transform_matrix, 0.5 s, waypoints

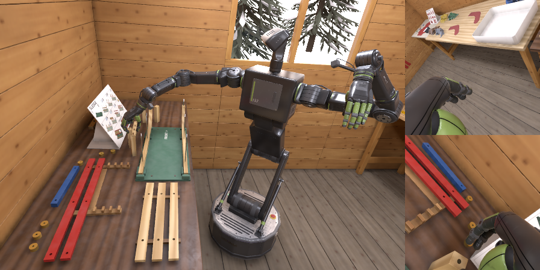R 536 -560 166, 0 0 -100, 84 -54 0, 36, tips 15 21 124, 23 72 125, 6 72 125, -10 40 66, -21 39 59. L 360 399 489, 1 0 -100, -99 -17 -1, 96, tips 15 12 123, 21 -106 124, 4 -106 125, -13 -107 122, -28 -104 102. Base. Camera 1340 408 831, -74 -47 -48, -56 82 7
right matrix: 0.539 0.842 -0.004 0.536 0.842 -0.539 -0.002 -0.560 -0.004 -0.002 -1.000 0.166; gripper: 0.036; thumb: 0.015 0.021 0.124; index: 0.023 0.072 0.125; middle: 0.006 0.072 0.125; ring: -0.010 0.040 0.066; little: -0.021 0.039 0.059
left matrix: 0.171 -0.985 0.010 0.360 -0.985 -0.171 0.002 0.399 0.000 -0.010 -1.000 0.489; gripper: 0.096; thumb: 0.015 0.012 0.123; index: 0.021 -0.106 0.124; middle: 0.004 -0.106 0.125; ring: -0.013 -0.107 0.122; little: -0.028 -0.104 0.102
base: 0.000 0.000 0.000

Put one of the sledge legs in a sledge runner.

right matrix: 0.538 0.843 -0.005 0.535 0.843 -0.538 -0.003 -0.562 -0.005 -0.003 -1.000 0.114; thumb: 0.015 0.022 0.124; middle: 0.006 0.073 0.125; little: -0.021 0.039 0.060
left matrix: 0.171 -0.985 0.010 0.360 -0.985 -0.171 0.001 0.399 0.000 -0.010 -1.000 0.489
